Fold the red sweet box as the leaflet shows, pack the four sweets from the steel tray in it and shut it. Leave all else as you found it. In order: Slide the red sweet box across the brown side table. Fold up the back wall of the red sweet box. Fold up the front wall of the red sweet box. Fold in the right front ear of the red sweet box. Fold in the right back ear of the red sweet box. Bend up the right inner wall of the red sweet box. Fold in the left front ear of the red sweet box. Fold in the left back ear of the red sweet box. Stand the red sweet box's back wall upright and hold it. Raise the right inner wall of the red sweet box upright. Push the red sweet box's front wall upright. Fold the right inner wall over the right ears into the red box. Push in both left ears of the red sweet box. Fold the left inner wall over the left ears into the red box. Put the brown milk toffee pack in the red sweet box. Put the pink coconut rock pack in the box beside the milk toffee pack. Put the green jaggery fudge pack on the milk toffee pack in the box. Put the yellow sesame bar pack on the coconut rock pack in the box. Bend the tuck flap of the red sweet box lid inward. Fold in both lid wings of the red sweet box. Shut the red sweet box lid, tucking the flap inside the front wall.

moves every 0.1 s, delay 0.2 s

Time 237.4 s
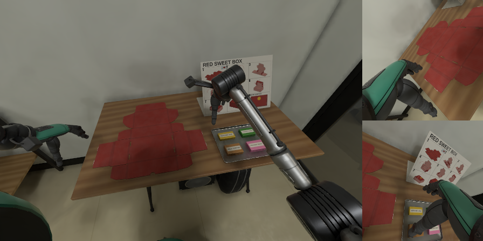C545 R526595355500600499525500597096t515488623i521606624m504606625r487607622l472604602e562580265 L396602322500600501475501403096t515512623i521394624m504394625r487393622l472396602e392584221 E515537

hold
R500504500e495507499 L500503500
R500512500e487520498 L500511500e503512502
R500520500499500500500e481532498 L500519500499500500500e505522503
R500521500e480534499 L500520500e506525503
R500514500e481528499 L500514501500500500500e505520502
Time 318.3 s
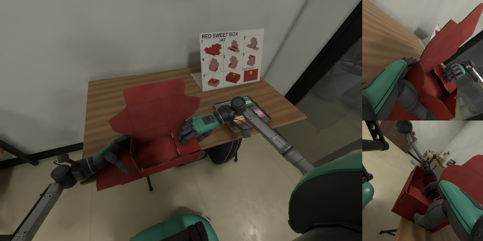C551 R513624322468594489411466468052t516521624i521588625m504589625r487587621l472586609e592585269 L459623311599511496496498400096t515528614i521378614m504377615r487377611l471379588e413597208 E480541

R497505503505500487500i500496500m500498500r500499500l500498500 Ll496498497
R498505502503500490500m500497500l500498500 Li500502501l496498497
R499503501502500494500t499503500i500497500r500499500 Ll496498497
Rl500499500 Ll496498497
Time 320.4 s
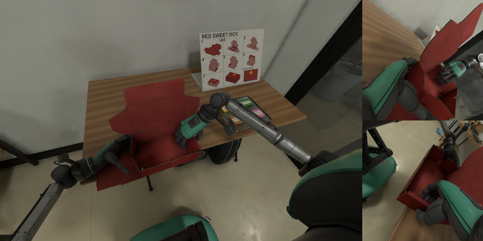C551 R514628324512599505407513464030t516531623i521575625m504577625r488581621l472577609e590581278 L459623311599511496496498400096t515529613i521378614m504377615r487377611l471378587e413597208 E480541

Rt501515495i500494499m500497499r500498500 Ll497499497
Rt501516495i500494499m500497500r500498500 Ll496499497
Rt501517495i500494499r500497500l500499500 Ll496498497
Rt501518494i500494499m500498500 Ll496498497
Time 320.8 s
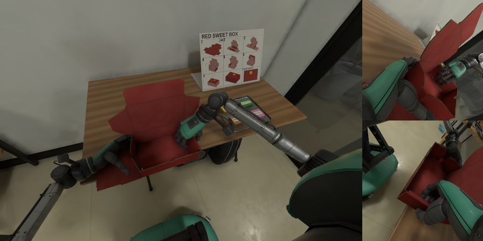C551 R514628324513599505408514465024t516533623i521572625m504573624r488579621l472575609e590581278 L459623311599511496496498400096t515529613i521378614m504377615r487377611l471379588e413597208 E480541

Rt501519494i499493499m500498500r500497500l500498500 Ll496498496
R498502500498499503500t501520493i499492499m500497499r500497500 Ll496498497
R500501501496499510500t501521492i499491498r500497500 Ll496498497
R501501501494500515500t501522492m500496499r500497500
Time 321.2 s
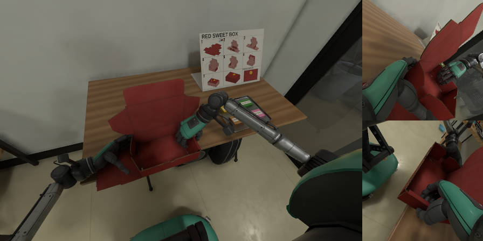C551 R514628324512599505408513464023t516534623i521572625m504573624r488575621l472573609e590581278 L459623311599511496496498400096t515528614i521378614m504377615r487377611l471378588e413597208 E480541

R502501502493500517500t501522491i500489498m500496499r500497500l500499500
R502501502493500518500t501522491i500489498m500495499r500497500 Li499502501l496499497
R502501503493500518500t502522491i500488498m500494499r500497500 Ll496499497
R502500502494500515500t501522491i500487497r500496499l501499500 Ll496498497
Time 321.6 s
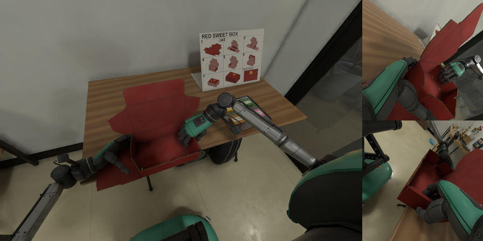C551 R515628324491600497407491464019t516538622i521571625m504572624r488572621l472572609e592582274 L459623311599511496496498400096t515528614i521379614m504377615r487377611l471378588e413597208 E480541

R500500501496500509500t501523490i500486496m501493498l501498500 Ll496498496
R498500501t501523490i500484496m501492498r500496499 Ll496498496
Rt502523489i499484495m501492497 Ll496498497
R496500500500500501500t502523489r500496500
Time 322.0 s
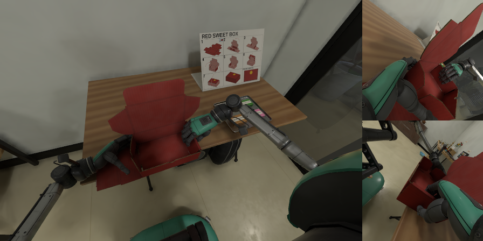C551 R516628324478597491409477465014t516540622i521569625m504570624r488570621l473571609e592583272 L459623311599511496496498400096t515528614i521379614m504377615r487377611l471378588e413597208 E480541

R496500500t502524488
Rt502526488i500486496m500494498r500497500l500498500 Li500501502
Rt502526487r500496499
Ri500487496m500494498 Ll496499497
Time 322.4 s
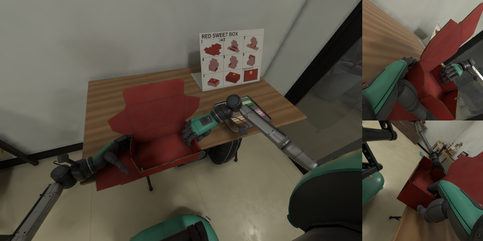C551 R516628324478597492409477465008t517542621i521565624m505566623r488567621l473570609e592583272 L459623311599511496496498400096t515528614i521378614m504377615r487377611l471378588e412597208 E480541

R496502500t500518491i499492497m500498499 Li500502501l496499497
R496504500t499512495i499496499m499500500r500499500 Ll496498497
R497506501499500502500t499508497i500498500m500501501 Li501502500l496498496
R497506501t498505498i500499500m500501501r500500501 Ll496498496
